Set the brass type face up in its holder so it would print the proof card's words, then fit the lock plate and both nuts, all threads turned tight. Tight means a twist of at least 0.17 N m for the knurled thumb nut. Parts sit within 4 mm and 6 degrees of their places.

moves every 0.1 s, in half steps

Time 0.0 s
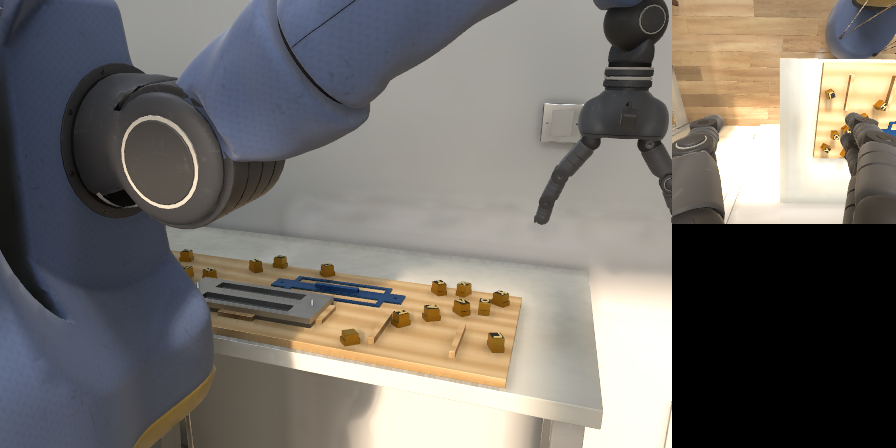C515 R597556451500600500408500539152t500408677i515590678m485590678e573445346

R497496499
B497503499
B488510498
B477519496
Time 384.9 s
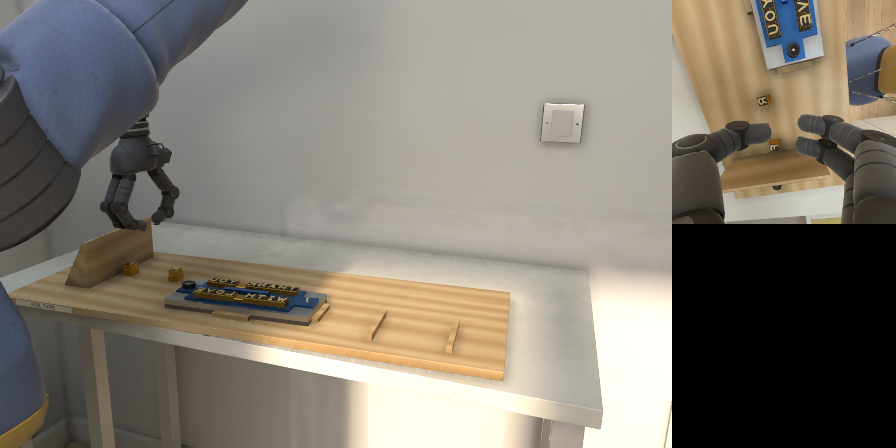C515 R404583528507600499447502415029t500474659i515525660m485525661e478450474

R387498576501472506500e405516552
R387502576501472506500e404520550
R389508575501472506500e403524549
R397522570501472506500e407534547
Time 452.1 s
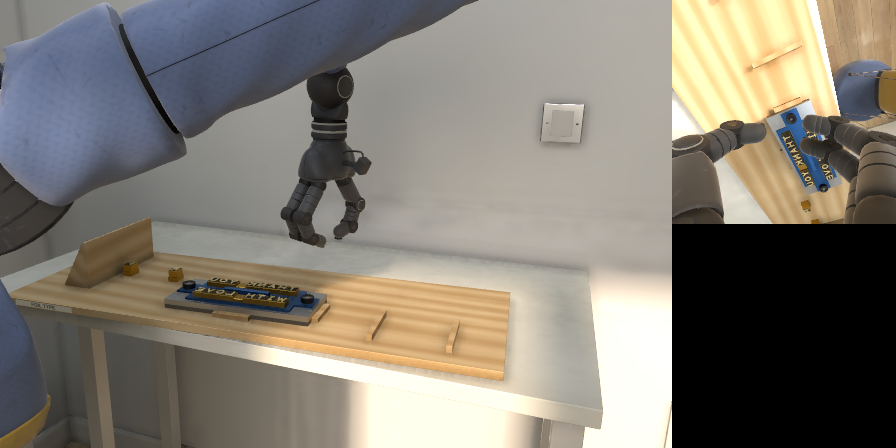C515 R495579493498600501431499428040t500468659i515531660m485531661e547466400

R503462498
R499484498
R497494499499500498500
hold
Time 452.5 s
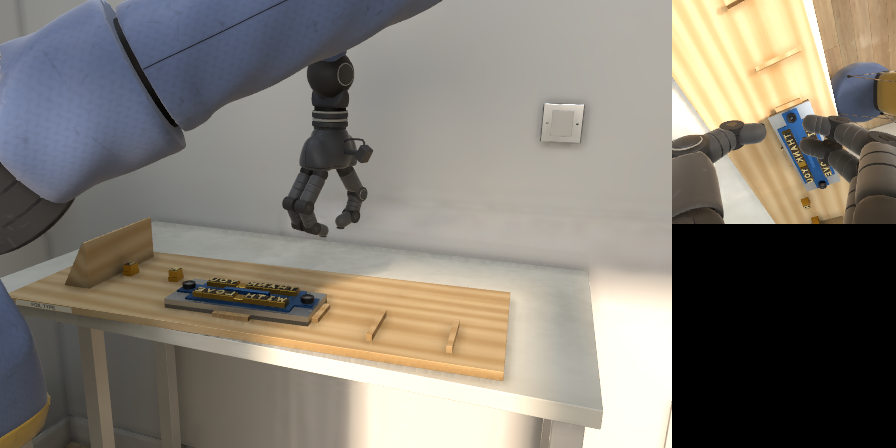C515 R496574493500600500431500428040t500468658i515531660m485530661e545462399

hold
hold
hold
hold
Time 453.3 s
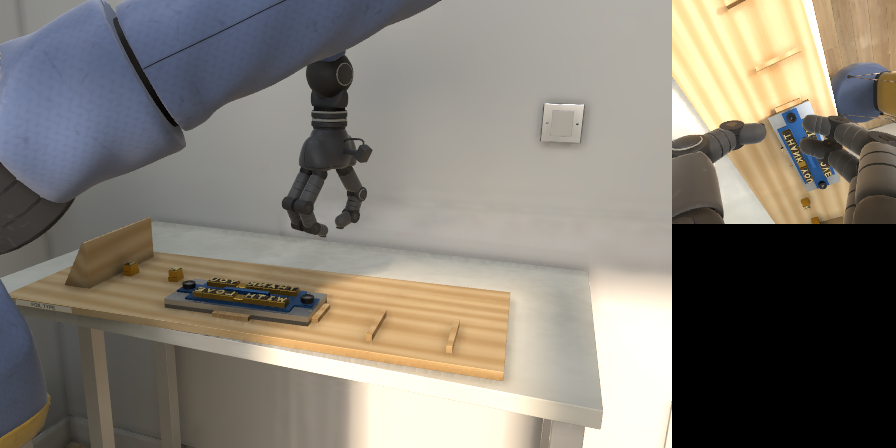C515 R495574493500600500431500428040t500468658i515531660m485530661e545462399

done
